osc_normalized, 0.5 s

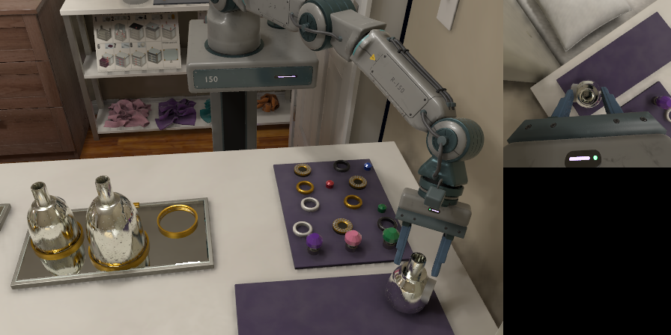R 788 284 112, 37 -20 -91, -48 -88 0, 52. Base. Camera 1304 -46 769, -77 6 -63, 7 100 0

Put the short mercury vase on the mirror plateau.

[0.000, 0.001, -0.002, 0.000, 0.000, 0.000, 1.00, 0.000, 0.000, 0.000]
